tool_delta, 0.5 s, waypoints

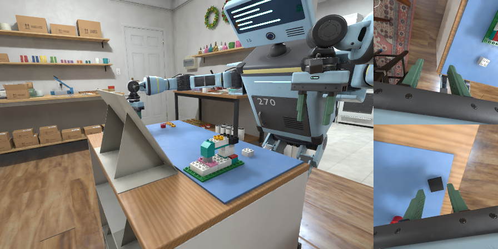R -314 252 1117, 0 100 2, -82 -1 57, 45. L 335 115 492, 0 100 0, -60 0 80, 49. Base. Camera 304, -1 24 97, 100 2 0

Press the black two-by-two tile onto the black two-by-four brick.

R500500528500500499500 L500500500500500500500
